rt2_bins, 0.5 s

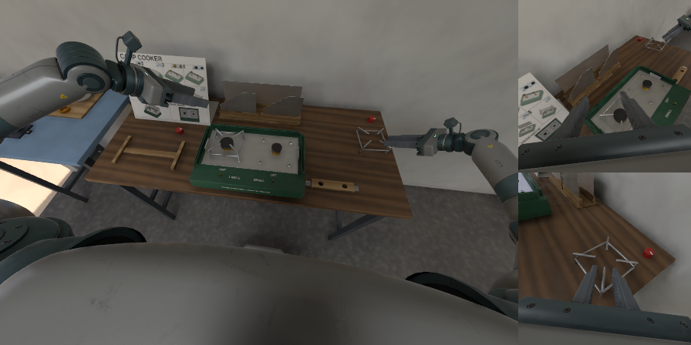R 710 -499 76, 50 58 -64, 76 -65 0, 32. L 575 270 324, 59 -50 -64, -64 -77 0, 69. Base. Head 8 60. Camera 121 9 691, 49 7 -87, 14 -99 0

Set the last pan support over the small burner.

0 131 131 119 128 128 128 191 128 128 128 128 128 128 118 128 128 128 128 128
